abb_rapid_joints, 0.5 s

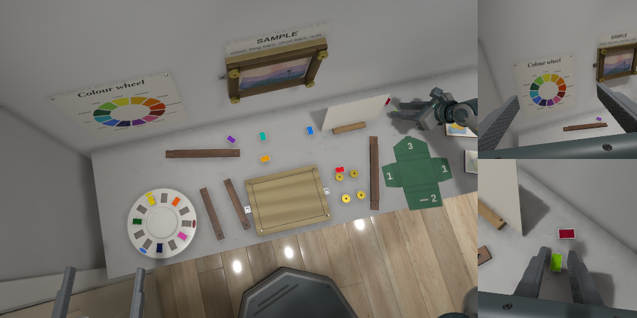R joints 54 86 -80 81 -72 35 -29, 558 -699 835, 51 11 -85, 21 -98 0, 34. L joints 150 -7 136 139 111 94 -147, 565 263 1270, 81 -55 -21, -55 -83 6, 128. Torso joints 718. Base. Camera 465 19 2000, 20 -13 -97, -54 -84 0
T_ROB_R: MoveAbsJ [54.4,85.9,-79.7,81.0,-72.4,35.5,-28.5], vmax, fine, tool0;
T_ROB_R: g_MoveTo 33.5;
T_ROB_L: MoveAbsJ [150.2,-7.5,135.7,138.9,111.1,94.5,-146.8], vmax, fine, tool0;
T_ROB_L: g_MoveTo 128.0;
Set_torso [717.6];
Set_base [0.0,0.0,0.0];

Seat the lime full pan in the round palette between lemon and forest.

T_ROB_R: MoveAbsJ [53.2,85.2,-80.0,79.9,-70.8,34.3,-30.5], vmax, fine, tool0;
Set_base [-0.1,0.1,0.0];
